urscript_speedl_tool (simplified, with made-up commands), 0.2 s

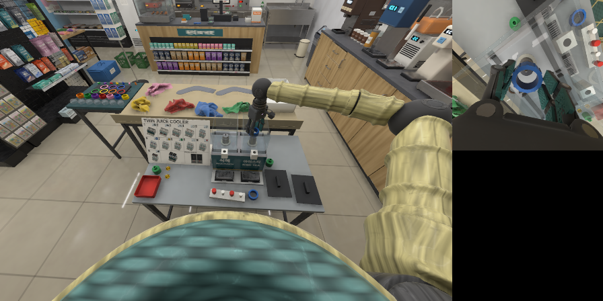R 154 559 612, 0 100 0, -80 0 -60, 56. Base. Head 1 50. Camera 846, 0 77 64, 100 0 0

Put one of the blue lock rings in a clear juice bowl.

speedl(in_tool([0.000, -0.002, 0.012, 0.00, 0.00, -0.11]), a=5)
rq_move(150)
set_base([0.000, 0.000, 0.00])
set_head([0.00, 0.00])
